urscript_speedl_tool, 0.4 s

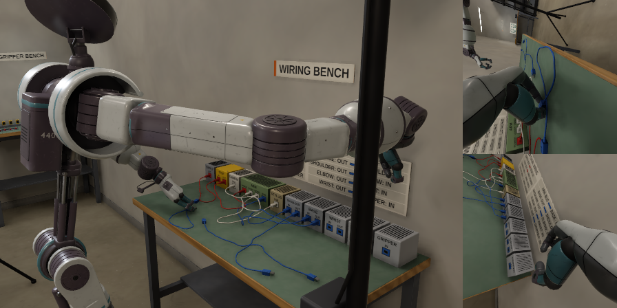R 488 435 1234, 20 98 -1, 4 0 100, 14, tips 24 34 133, 26 83 136, 9 55 93. L -193 721 1734, 62 72 32, -48 2 87, 3, tips 21 -42 152, 24 -75 154, 9 -55 86. Base. Camera 739, 0 27 96, 100 2 0

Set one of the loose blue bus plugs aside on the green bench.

speedl(in_tool([0.000, 0.000, 0.000, 0.00, 0.00, 0.00]), a=5) # right
rq_move(225) # right
set_thumb([0.000, 0.000, 0.000]) # right
set_index([0.000, 0.000, 0.000]) # right
set_middle([0.000, 0.000, 0.000]) # right
speedl(in_tool([-0.003, 0.008, -0.005, 0.00, 0.00, 0.00]), a=5) # left
rq_move(254) # left
set_thumb([0.004, -0.024, -0.005]) # left
set_index([0.005, 0.025, -0.006]) # left
set_middle([0.000, -0.002, -0.008]) # left
set_base([0.000, 0.000, 0.000])
